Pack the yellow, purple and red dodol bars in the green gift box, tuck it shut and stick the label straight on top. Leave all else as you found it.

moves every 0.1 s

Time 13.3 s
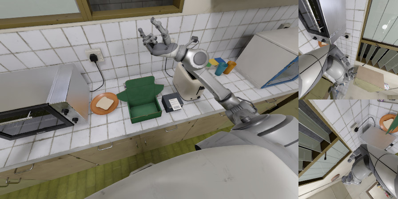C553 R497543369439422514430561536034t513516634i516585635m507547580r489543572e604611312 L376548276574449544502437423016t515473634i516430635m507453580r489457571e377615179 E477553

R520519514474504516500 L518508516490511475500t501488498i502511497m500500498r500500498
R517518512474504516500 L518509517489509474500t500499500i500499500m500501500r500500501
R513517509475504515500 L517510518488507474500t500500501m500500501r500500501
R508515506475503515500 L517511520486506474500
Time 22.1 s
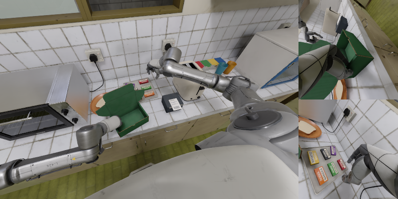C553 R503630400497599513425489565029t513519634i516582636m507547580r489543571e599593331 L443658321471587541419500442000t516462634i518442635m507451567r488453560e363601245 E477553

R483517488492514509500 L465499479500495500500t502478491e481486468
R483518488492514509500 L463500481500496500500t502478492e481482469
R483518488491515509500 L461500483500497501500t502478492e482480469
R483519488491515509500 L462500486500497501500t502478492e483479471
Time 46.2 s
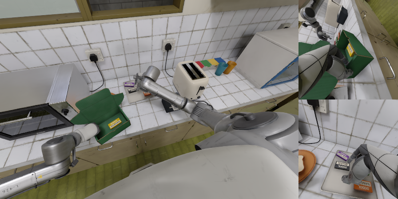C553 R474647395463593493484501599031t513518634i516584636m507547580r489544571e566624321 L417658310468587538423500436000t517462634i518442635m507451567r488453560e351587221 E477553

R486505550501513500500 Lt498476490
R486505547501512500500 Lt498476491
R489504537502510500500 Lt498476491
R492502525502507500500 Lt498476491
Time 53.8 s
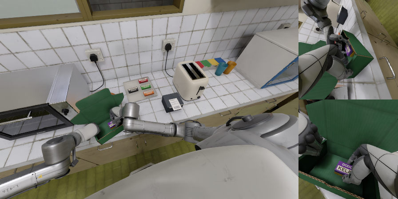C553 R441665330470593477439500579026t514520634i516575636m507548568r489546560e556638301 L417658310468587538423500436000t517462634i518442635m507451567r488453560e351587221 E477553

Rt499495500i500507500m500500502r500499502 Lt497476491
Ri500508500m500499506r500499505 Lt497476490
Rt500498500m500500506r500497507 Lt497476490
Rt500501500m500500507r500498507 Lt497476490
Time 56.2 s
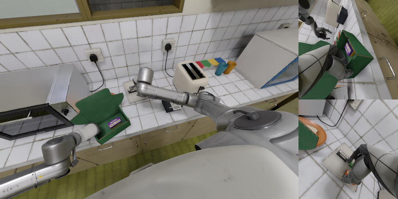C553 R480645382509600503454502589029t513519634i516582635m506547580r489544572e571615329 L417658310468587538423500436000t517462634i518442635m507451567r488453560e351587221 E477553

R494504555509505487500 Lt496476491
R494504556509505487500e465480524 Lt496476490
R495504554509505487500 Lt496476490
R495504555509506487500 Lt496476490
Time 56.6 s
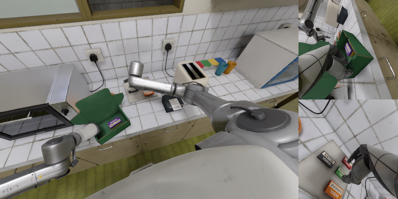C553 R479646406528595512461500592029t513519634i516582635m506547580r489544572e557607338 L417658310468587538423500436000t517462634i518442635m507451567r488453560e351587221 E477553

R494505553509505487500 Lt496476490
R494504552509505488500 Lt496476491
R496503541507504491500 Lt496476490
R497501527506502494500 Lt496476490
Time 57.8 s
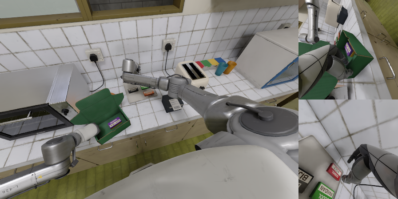C553 R478651429546587520468496594029t513519634i516582635m506547580r489544572e535599343 L417658310468587538423500436000t517462634i518442635m507451567r488453560e351587221 E477553

R510537504 Lt496476490
R512534505 Lt496476490
R511527504 Lt496476490
R508519502 Lt496476490
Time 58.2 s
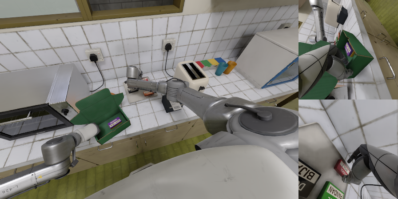C553 R482665431546586520468496595029t513519634i516582635m506547580r489544572e534603340 L417658310468587538423500436000t517462634i518442635m507451567r488453560e351587220 E477553

R506510497 Lt496476491
R506503491 Lt496476491
R505500492 Lt496476490
Lt496476490
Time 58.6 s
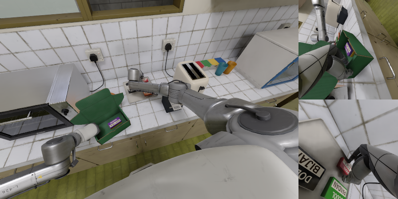C553 R483667429546586520467496594029t513519634i516582635m506547580r489544572e536605339 L417658310468587538423500436000t517462634i518442635m507451567r488453560e351587221 E477553

R500502500 Lt496476490
R499506502t500501500i500499500 Lt496476490
R500506501t501504500i500496500 Lt496476490
R501502500t501505500i500495500 Lt496476490
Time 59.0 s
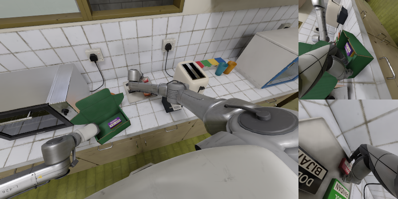C553 R483669429546586520467496594026t514521634i516580636m506546580r489544572e534605339 L417658310468587538423500436000t517462634i518442635m507451567r488453560e351587221 E477553

Ri500495500 Lt496476490
Rt501504500i500495500 Lt496476490
Rt501504500i500495500 Lt496476491
Rt500501500i500498500 Lt496476491
Rt500505499i500494499m500501498r500500498 Lt496476491
Rt501510498i501489497m501500496r500500497 Lt496476490
Rt501508498i501491498r500500497 Lt496476490
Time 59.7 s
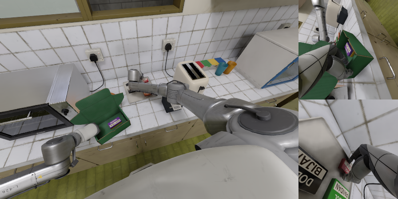C553 R483669429546587520467496594022t514524634i516576635m507547578r489544570e534605339 L417658310468587538423500436000t517462634i518442635m507451567r488453560e351587221 E477553

Rt500504499i500496499m500500497r500500497 Lt496476490
Rt500504499m500500497r500500497 Lt496476490
Rm500500497r500500497 Lt496476490
Rm500501497r500501497 Lt496476490
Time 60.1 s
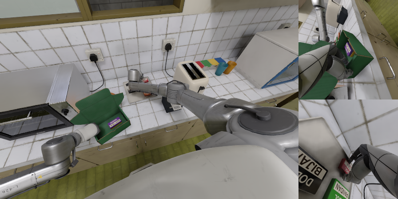C553 R483669429546587520467496594022t514523634i516576635m507547573r489544566e534605339 L417658310468587538423500436000t517462634i518442635m507451567r488453560e351587221 E477553

Lt496476491
Lt496476491
Lt496476490
Lt496476490
R501496499 Lt496476490
R500491498 Lt496476490
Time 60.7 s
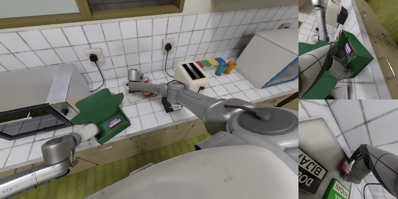C553 R483668429546587520467496594023t514523634i516576635m507548572r489545564e534605339 L417658310468587538423500436000t517462634i518442635m507451567r488453560e351587221 E477553

R499482497500499500500 Lt496476490
R497474494500498500500 Lt496476490
R497474487500494500500 Lt496476491
R499478479500490500500t500506499i501495499e528499504 Lt496476491
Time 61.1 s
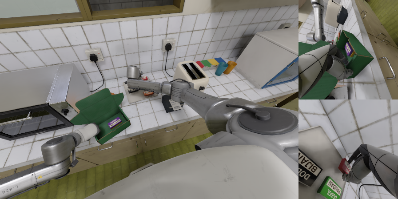C553 R482659426545587523462495592022t514523634i516576635m507548572r489545564e540604340 L417658310468587538423500436000t517462634i518442635m507451567r488453560e351587220 E477553

R501484471500486500500t500507499i501494499m500500499r500501499e536501502 Lt496476491
R502488466500483500500t500508499i501493499m500500498r500501498 Lt496476490
R502492463499481500500t500509499i501492499m500500497r500501498 Lt496476490
R502492463499481500500t500510498i501490498r500501498 Lt496476490
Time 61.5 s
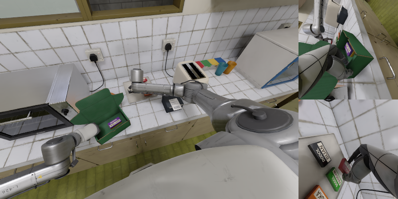C553 R481654413538586533441495580022t514524634i516576635m507548569r489546562e556605340 L417658310468587538423500436000t517462634i518442635m507451567r488453560e351587221 E477553

R502492463499481500500t500510498i501489498m500501498r500501498 Lt496476490
R502491463499480500500t500510498 Lt496476490
R502491463499480500500t500510498e532493497 Lt496476491
R502492463500481500500t500510498e530491498 Lt496476490
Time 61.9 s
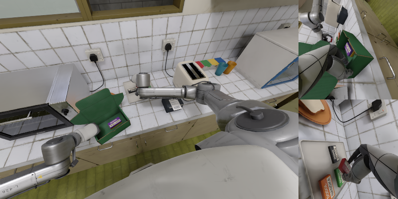C553 R481651398527586542421495561022t514524634i516576635m507549568r489547560e571605338 L417658310468587538423500436000t517462634i518442635m507451567r488453560e351587221 E477553

R501492463500481500500t500510498 Lt496476490
R501492463499480500500t500510498 Lt496476490
R502492463499480500500t499510498 Lt496476490
R502492463499480500500t499510498 Lt496476490
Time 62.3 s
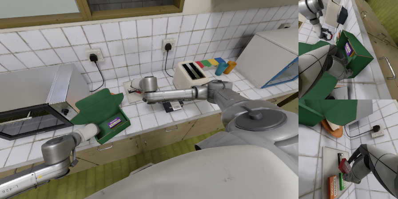C553 R481647384515586549407495537022t514524634i516576635m507549568r489547560e582601336 L417658310468587538423500436000t517462634i518442635m507451567r488453560e351587221 E477553

R502492463499480500500t499510498 Lt496476490
R502492464499480500500t499510498 Lt496476490
R501492465499481500500t499510498 Lt496476490
R499493465499481500500t499510498 Lt496476490
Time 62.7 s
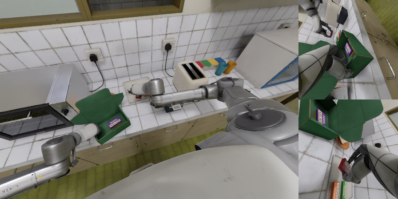C553 R480644369501586551401496510022t514524634i516576635m507549568r489547560e591595335 L417658310468587538423500436000t517462634i518442635m507451567r488453560e351587221 E477553

R493495466499480500500t499510498 Lt496476490
R487497467499480500500t499510498 Lt496476490
R482498469499480500500t499510498e493487511 Lt496476490
R479499470499480500500t499510498e488488513 Lt496476490
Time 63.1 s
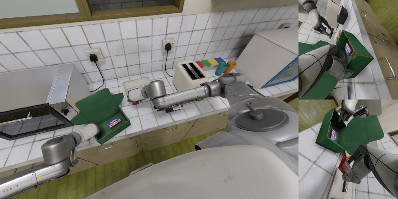C553 R474643356488586549402496482022t514524634i516576635m507549568r489547560e592591337 L417658310468587538423500436000t517462634i518442635m507451567r488453560e351587221 E477553

R478499470499480500500t499510498e485488514 Lt496476490
R477500470499481500500t499510498e481489515 Lt496476490
R474500469500482501500t499510498e476491515 Lt496476490
R470501467500483501500t499510498e470495515 Lt496476490i504521490
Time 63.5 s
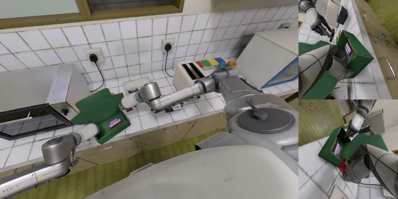C553 R465643345477586545409496460022t514524634i516576635m507549568r489547560e585587343 L417658310468587538423500436000t517462634i518442635m507451567r488453560e351587221 E477553

R466502466499484500500t499510498e463500514 Lt495476490
R462504465499485500500t499510498e458504512 Lt495476491i504520491
R464509469499488500500t499510498 Lt496476490
R469516476500492500500t499510498 Lt495476490
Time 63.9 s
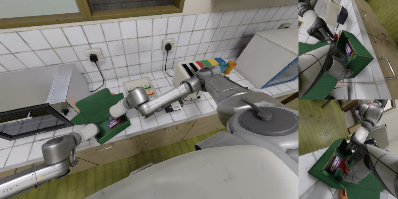C553 R450645332468587539419496442022t514524634i516576635m507549568r489547560e569589347 L417658310468587538423500436000t517462634i518442635m507451567r488453560e351587221 E477553

R478524486500495500500t499510498 Lt495476490
R485529493t499510498 Lt495476490
R492528498t499510498 Lt495476490
R495522500t499510498 Lt495476490
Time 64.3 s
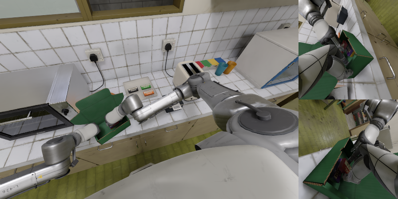C553 R442658328467587537421496438022t514524634i516576635m507549568r489547560e561597345 L417658310468587538423500436000t517462634i518442635m507451567r488453560e351587221 E477553

R498513500t499509498i502491498 Lt495476491
R500507499t498506499i501494499 Lt495476491
R501503500t498504499i501496499m500499501r500499501 Lt495476491
Rt498504499m500499502r500499502 Lt495476491i504521491
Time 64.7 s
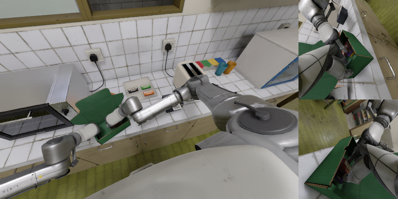C553 R441661328466587537421496438023t514523634i517576635m507548569r489546561e560599343 L417658310468587538423500436000t516462634i518442635m507451567r488453560e351587221 E477553

Rt498504499i500496499m500499503r500499503 Lt495476490
Rt498505499 Lt495476490
Rt499504499i500497499 Lt495476490
Rt499502500i500498500 Lt495476490
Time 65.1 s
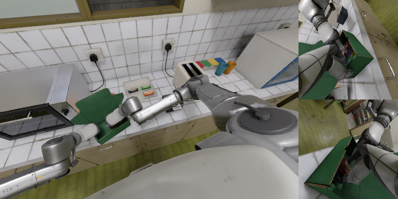C553 R441661328466587537421496438023t514523634i517576635m507548571r489545563e560599343 L417658310468587538423500436000t517462634i518442635m507451567r488453560e351587221 E477553

Rt500499500i501500500m500500499r500500499 Lt495476490i504521490
Lt495476490
Rt500499500i500501500 Lt495476490
Rt500499500 Lt495476490i503520491
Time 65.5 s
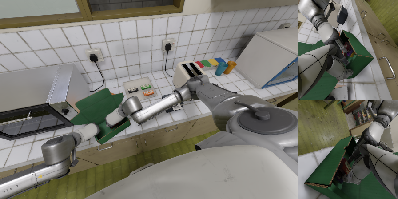C553 R441661328466587537421496438025t514521634i517577635m507548570r489545563e560599343 L417658310468587538423500436000t517462634i518442635m507451567r488453560e351587221 E477553

Rt500498500i500502500 Lt495476490
Rt499496500i500506500m500500501r500500501 Lt495477491
Rm500499505r500499505 Lt495477491i500519492
Ri499504500m500500507r500499506 Lt495477491
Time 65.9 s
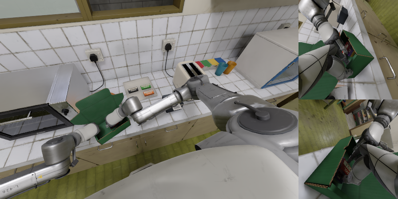C553 R441661328466587537421496438031t513518634i517583635m507547573r489545566e560599343 L417658310468587538424500435000t517461634i522442636m507451567r488453560e351587221 E477553

Rm500500507r500499505 Lt496477491i500520491
R501497499r500499504 Lt496477491
R502494499m500500503 Lt496477491i502521490
R504487499 Lt496477491i504521490
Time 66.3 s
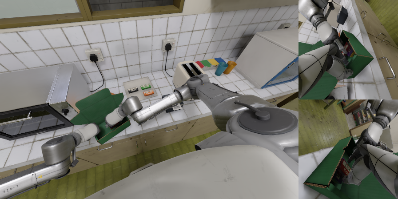C553 R441660328466587537421496438032t513517634i516584635m507547580r489543571e560599344 L417658310468587538423500436000t517462634i518442635m507451567r488453560e351587221 E477553

R506480499 Lt496477491
R508475499 Lt496477491i503520491
R511473499 Lt496477491
R510477499 Lt496476491i504521491
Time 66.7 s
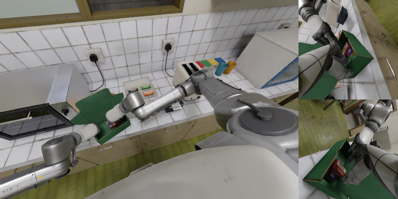C553 R444650328466586537421496438032t513517634i516584635m507547580r489543571e563593346 L417658310468587538423500436000t517462634i518442635m507451567r488453560e351587221 E477553

R508483499 Lt496476491
R505491499 Lt496476491
Lt496476490
Lt496476490
Lt496476490
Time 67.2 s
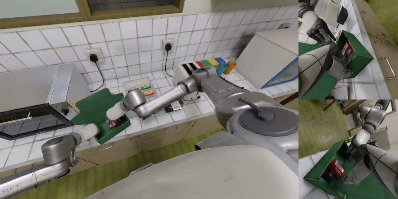C553 R446647328466587537421496438032t513517634i516584635m507547580r489543571e565590348 L417658310468587538423500436000t517462634i518442635m507451567r488453560e351587221 E477553

Lt496476490
L500499500t496476490
L498499501t496476490 B498499499
L496499502t496477491 B495498498
L494499503500499500500t496477491 B492497497
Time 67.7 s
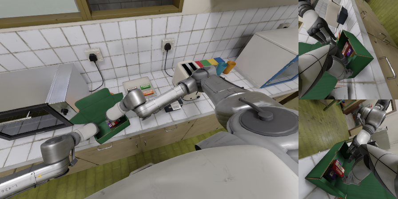C553 R446647328466587537421496438032t513517634i516584635m507547580r489543571e565590348 L416658311468587538423500436000t517462634i518442635m507451567r488453560e351586221 E477553

L493499504t496477490 B490497496
L491499505t496476490 B489496496
L489499506500499500500t496476490 B488496495
L487499507t496476491 B486495494
